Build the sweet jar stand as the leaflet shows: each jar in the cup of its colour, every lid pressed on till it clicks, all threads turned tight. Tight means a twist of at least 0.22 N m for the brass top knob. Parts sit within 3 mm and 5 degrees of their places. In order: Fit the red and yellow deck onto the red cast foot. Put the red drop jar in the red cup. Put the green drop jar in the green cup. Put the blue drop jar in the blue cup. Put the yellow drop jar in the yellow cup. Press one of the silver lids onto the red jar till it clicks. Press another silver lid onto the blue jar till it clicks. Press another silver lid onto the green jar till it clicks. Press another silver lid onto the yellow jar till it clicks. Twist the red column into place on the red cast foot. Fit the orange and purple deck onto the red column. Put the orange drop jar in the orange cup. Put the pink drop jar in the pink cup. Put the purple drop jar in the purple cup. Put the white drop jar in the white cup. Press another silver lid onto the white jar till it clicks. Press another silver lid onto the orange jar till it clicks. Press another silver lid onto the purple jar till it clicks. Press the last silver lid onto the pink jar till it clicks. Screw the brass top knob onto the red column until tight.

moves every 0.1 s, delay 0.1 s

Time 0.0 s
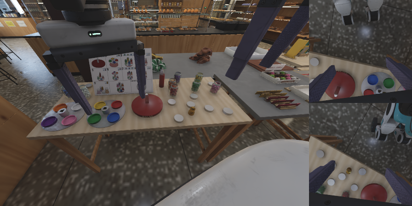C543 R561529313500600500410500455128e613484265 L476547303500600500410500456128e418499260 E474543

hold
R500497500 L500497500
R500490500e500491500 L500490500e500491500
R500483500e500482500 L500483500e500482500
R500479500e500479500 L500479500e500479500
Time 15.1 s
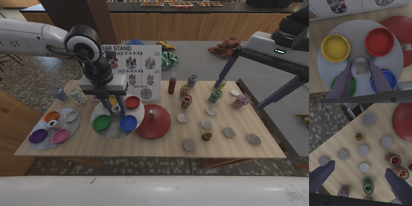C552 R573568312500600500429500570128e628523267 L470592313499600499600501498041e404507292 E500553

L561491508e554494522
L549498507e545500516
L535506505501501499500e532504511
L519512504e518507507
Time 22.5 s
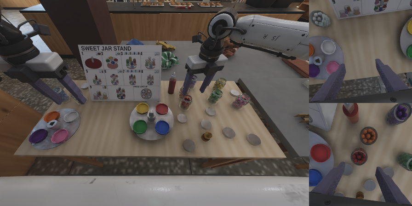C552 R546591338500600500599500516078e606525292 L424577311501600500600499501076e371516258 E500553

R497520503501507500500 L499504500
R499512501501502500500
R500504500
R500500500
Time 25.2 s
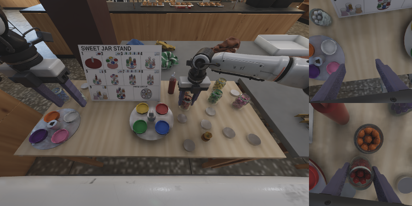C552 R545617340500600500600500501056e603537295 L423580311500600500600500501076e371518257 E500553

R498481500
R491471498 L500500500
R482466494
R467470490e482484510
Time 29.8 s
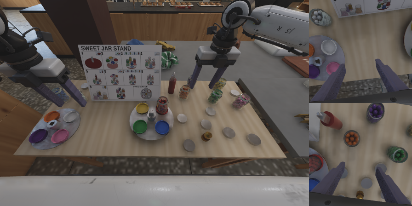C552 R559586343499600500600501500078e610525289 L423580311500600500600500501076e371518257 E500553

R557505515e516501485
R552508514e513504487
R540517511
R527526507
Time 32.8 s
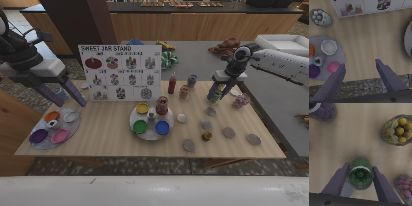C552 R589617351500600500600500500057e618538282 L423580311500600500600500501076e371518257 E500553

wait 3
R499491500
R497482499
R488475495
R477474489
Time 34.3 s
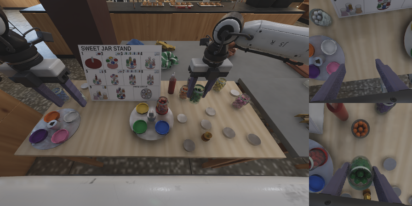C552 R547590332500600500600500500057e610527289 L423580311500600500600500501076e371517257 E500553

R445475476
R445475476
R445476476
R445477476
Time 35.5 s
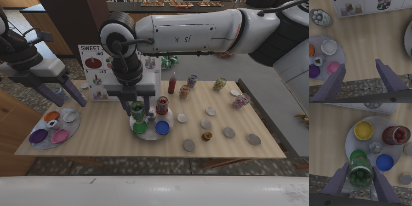C552 R485589305500600500600500500057e561519305 L423580311500600500600500501076e371517257 E500553

R498534500
R500522500
R501510500
R501503499
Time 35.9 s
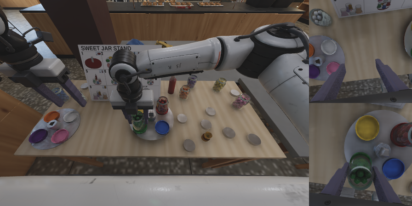C552 R484603304500600500600500500057e559527306 L423580311500600500600500501076e371517257 E500553

hold
hold
R500505501500499500500
R500511501
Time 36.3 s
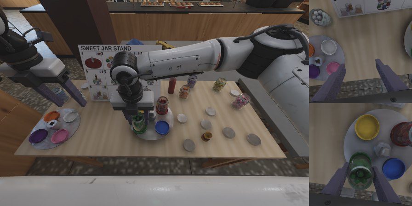C552 R484603304500600500600500500057e559527306 L423580311500600500600500501076e371517257 E500553

R499513500
R499511500
R500506500
hold
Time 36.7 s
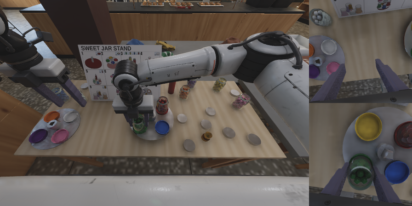C552 R484608305500600500600500501057e559530307 L423580311500600500600500501076e371517257 E500553

hold
R500501500500500500515
hold
hold
hold
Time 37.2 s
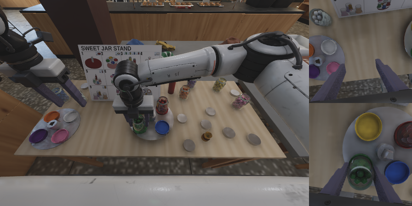C552 R484608305499600500600501501070e559530307 L423580311500600500600500501076e371517257 E500553

R500495500 L496501502
R500486500 L490502507501500500500
R502473500 L480504514
R506460500 L470506521502500500500
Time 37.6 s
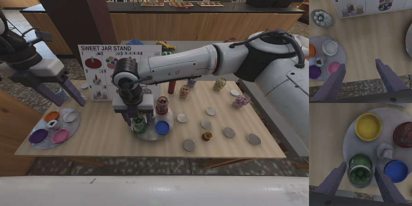C552 R484606305499600500600501501072e559529307 L421580313500600500600500501076e370518257 E500553

R516454502500500499504 L462507527503500500500
R529456503 L455508532503500501500
R542465504 L451509535503500501500
R555477505e554488489 L450510536503500501500e502500506
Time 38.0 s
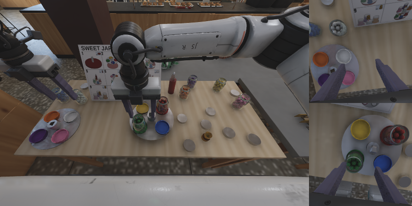C552 R491587305500600500600500501072e567519305 L405583324500600503600500501076e369521256 E500553

R563486506e561494484 L449510536504500501500
R566490506 L449508536504500501500
R566492506 L451509535504500501500
R566493506 L454509534504500501500
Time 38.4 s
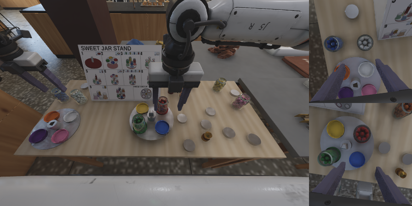C552 R517579308499600501600501501076e592516299 L382588339500600507600499501076e371521260 E500553

R567493506 L460511529503500501500
R567493506 L470516523503500501500
R565493506 L482519515
R562493506 L492518508
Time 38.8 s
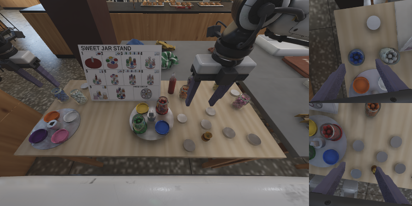C552 R546576310499600500600501501076e616520283 L365593351501599510600499501076e376524270 E500553

R554497505e527505465 L498513503
R542505504
R527512503 L499501500
R513517501
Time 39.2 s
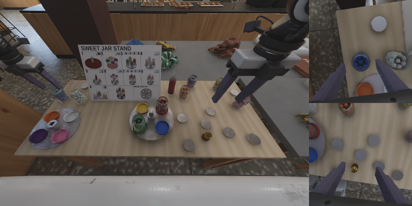C552 R570575313499600500600501501076e629524267 L363599353500599512600500501076e377526272 E500553

R505515501 L500500501
hold
R500502500
hold
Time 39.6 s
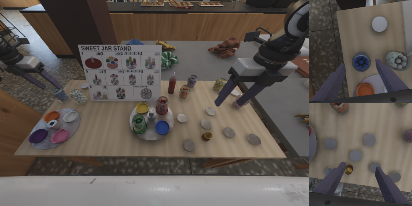C552 R573580313500600500600500501076e630525266 L362599353500599512600500501076e377526272 E500553

R500500500
hold
L500502500
L500510500
L501520501
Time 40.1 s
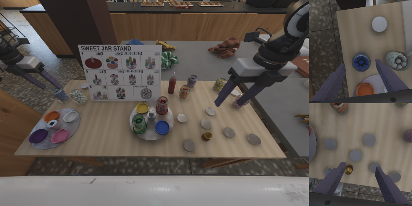C552 R573580313500600500600500501076e630526266 L363599353500599512600500501076e377526272 E500553

L501528501
L500532501
L500529501
L500522501
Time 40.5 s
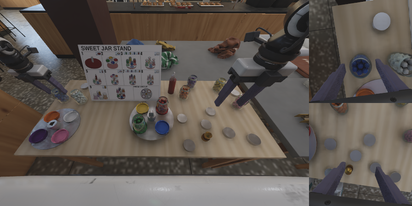C552 R573580313500600500600500501076e630526266 L363610354500599512600500501076e377530273 E500553

L500512501
L500504500
hold
L500499500500500500460
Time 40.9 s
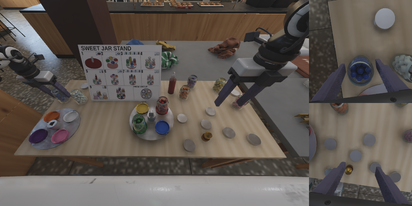C552 R573580313500600500600500501076e630525266 L363617354500599512600500501076e378533274 E500553

L500500500500500500460
L500500500500500500460
L500500500
L500500500500500500460
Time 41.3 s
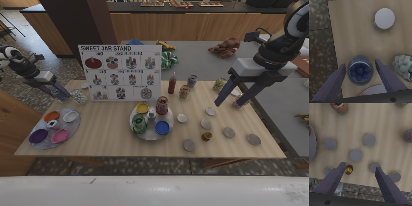C552 R573580313500600500600500501076e630526266 L363616354500599512600500501057e378533274 E500553

L500500500500500500490
L500500500500500500490
L500500500500500500490
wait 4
L500490500e500493500
L501478500e499486497
L503462500e498482494
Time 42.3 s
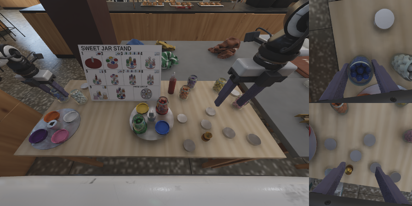C552 R573580313500600500600500501076e630525266 L363612354500599512600500501057e378530274 E500553

L507450498e496482490
L517444494e494481486
L530447489e493481484
L544459485e494483484
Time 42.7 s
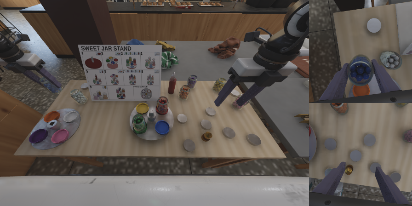C552 R573580313500600500600500501076e630525266 L369593352499599512600500501057e376524270 E500553

L555472481
L562484478
L565491478
L566495478
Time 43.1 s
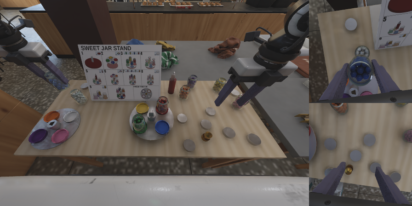C552 R573580313500600500600500501076e630525266 L393581344499599512600501501057e373518263 E500553

L566495478
L567495477e509488511
L567495477e513484515
L566495477
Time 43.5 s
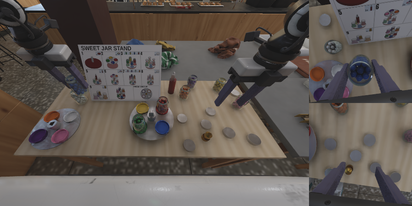C552 R573580313500600500600500501076e630526266 L421579334499599512600501501057e375515266 E500553

L566495478
L567496478
L567495478e533481528
L567495477e538479528
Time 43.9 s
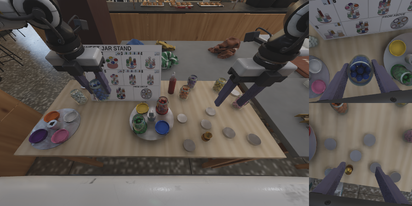C552 R573580313500600500600500501076e630525266 L453577324499599512600501501057e389506279 E500553

L566495477e543480527
L566495477e547482525
L566496478e553485523
L566502478e557489521
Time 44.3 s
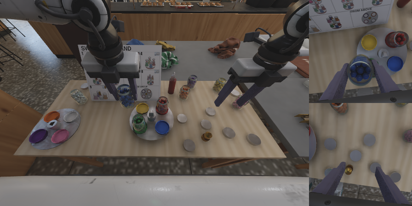C552 R573580313500600500600500501076e630525266 L478575315499599512600501501057e404499288 E500553

L564511479e558494519
L555525481
L544538485
L529547490
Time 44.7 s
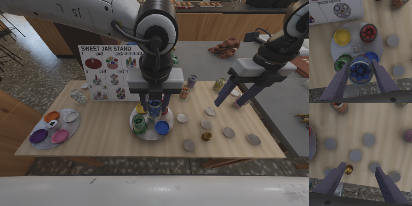C552 R572580313500600500600500501076e629526266 L503583306499599512600501501057e429497296 E500553

L517548495
L508538498
L503525499
L501512500
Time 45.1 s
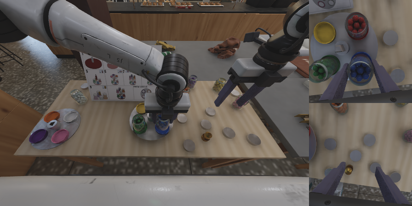C552 R573580313500600500600500501076e630526266 L510601304499599512600500501057e441506301 E500553

hold
hold
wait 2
L500505499
L500511499
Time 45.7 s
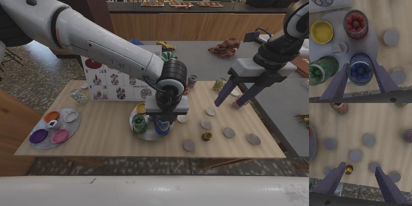C552 R573580313500600500600500501076e630526266 L510603304500599512600500501057e441507302 E500553

L500513499
L500511500
L500506500
hold
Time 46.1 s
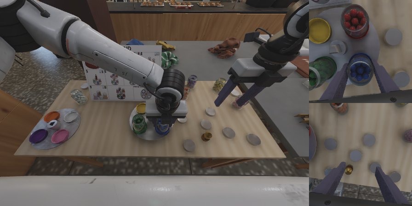C552 R573580313500600500600500501076e630526266 L510608304500599512600500501057e442510303 E500553

hold
L500499500
hold
hold
hold
L500500500500500500515
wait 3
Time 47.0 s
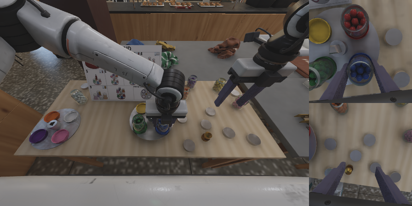C552 R573580313500600500600500501076e630526266 L510608304500599512600500501058e442510303 E500553

hold
hold
R502501503 L500497500
R506502512501500500500 L500490500
R511504523503500501500 L498478500
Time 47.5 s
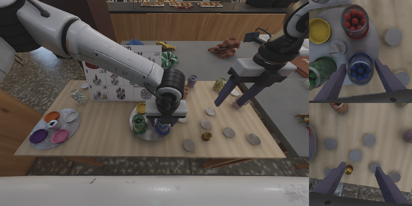C552 R573580313500600500600500501076e630526266 L510608304500599512600500501072e442510303 E500553

R518506537504500500500 L495463500
R525508549505500500503 L488455501500500500504
R528510557507500500500 L475456502499500500500
R531511561508500500500 L461463503498500500500
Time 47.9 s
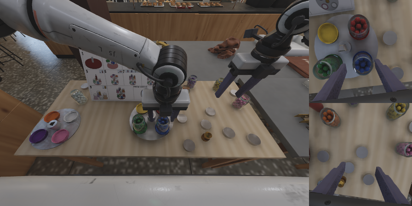C552 R582584332499600506600501501076e627528270 L506591304500599512600500501073e432501299 E500553

R532511563508500500500e489501517 L448474505497500500500
R531511563508500499500 L439484506497500501500
R530509562508500499500 L434490506497500501500
R528511556507500499500 L434492505497500501500
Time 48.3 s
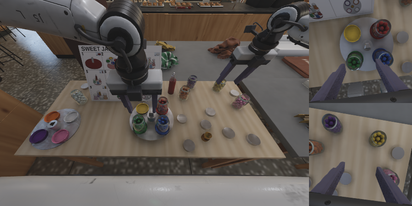C552 R594588356499599515600501501079e623529276 L486581306500600509600499501076e413500293 E500553

R523515545507501499500 L434493505497500501500e445512465
R516518532 L434493506497500501500e450514461
R509519518503500500500 L434492506497500501500e456517461
R503517508 L434493506497499501500e463519462
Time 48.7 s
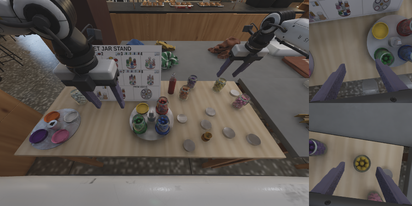C552 R604594375499598522600501501079e614532286 L458577309501600505600499500076e387505277 E500553

R501509502502500499500 L437494505497499501500e471518465
L444496505
L456503504498500502500
L470511503
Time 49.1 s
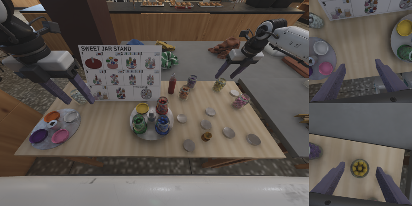C552 R605599377500597524600500501079e614534286 L431574311502600502600498501076e373514261 E500553

L484517503
L494515501
L498509500
hold
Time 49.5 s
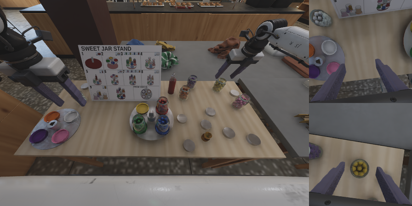C552 R605599377500597524600500501079e614534286 L423580311500600500600500501076e371518257 E500553

L500500500500500500500
hold
R500504500
R499513500
R500523501
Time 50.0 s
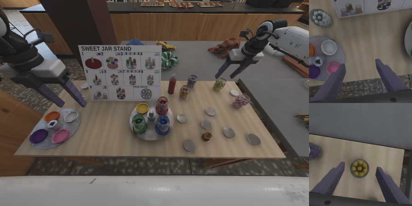C552 R605600377500597524600500501079e614534286 L423580311500600500600500501076e371518257 E500553

R500530501
R500532500
R500528500
R500520500
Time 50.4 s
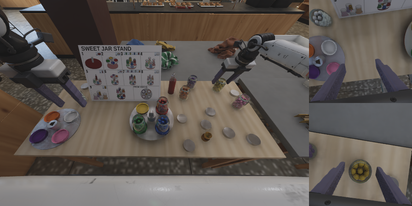C552 R605611377500597524600500501079e613539287 L423580311500600500600500501076e371518257 E500553

R500510500
hold
hold
R500499500500500500460
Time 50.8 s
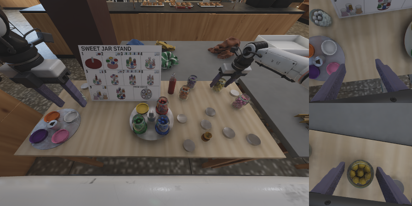C552 R605617377500597524600500501079e613541287 L423580311500600500600500501076e371518257 E500553

R500499500500500500460
R500500500500500500460
R500500500500500500460
R500500500500500500490
R500500500500500500490
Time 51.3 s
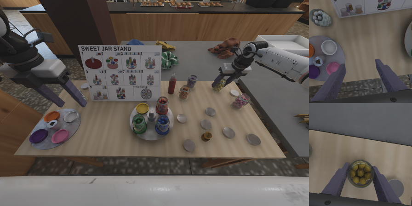C552 R605617377500597524600500501056e613541287 L423580311500600500600500501076e371518257 E500553

R500500500500500500490
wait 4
R500490500
R499479500
R493466498
R485459494
R472462489
